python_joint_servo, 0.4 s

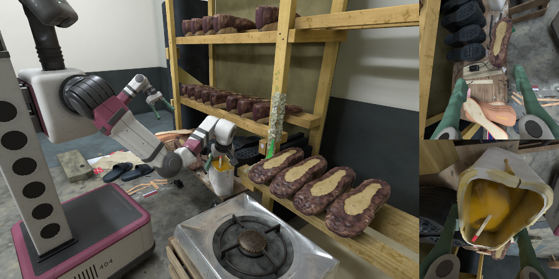R joints 24 26 91 45 -99 135, 499 -295 68, 20 32 -93, -85 53 0, 100. L joints 40 23 93 61 -103 -61, 556 170 200, 22 -61 -76, -97 -4 -24, 90. Torso joints 314. Camera -128 -866 558, 65 65 -40, 70 -71 -2
right.servo_j([0.422, 0.462, 1.596, 0.793, -1.733, 2.359])
right.gripper.move(0.100)
left.servo_j([0.706, 0.398, 1.629, 1.072, -1.792, -1.061])
left.gripper.move(0.090)
torso.move(0.314)

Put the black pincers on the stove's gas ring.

right.servo_j([0.436, 0.492, 1.650, 0.832, -1.781, 2.410])
